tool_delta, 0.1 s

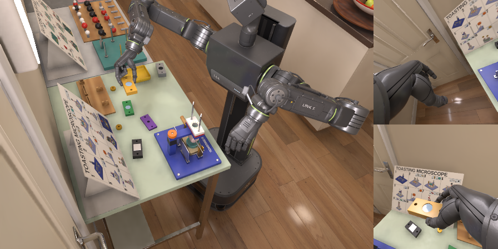R -169 781 856, 23 78 -58, -93 0 -38, 22, tips 13 16 104, 13 63 106, 5 38 53, -8 35 47, -18 35 43. L 198 754 561, 0 100 0, 72 0 69, 33, tips 13 -8 105, 12 -70 105, 5 -37 62, -9 -34 56, -18 -33 50. Base. Camera 1046, 5 76 64, 100 -6 0

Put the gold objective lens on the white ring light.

R545443522501502499485t501516497i502484497m500500501r500500500l500500500 L500500500500500500499t500500500i500500500m500500500r500500500l501500499 B500500500
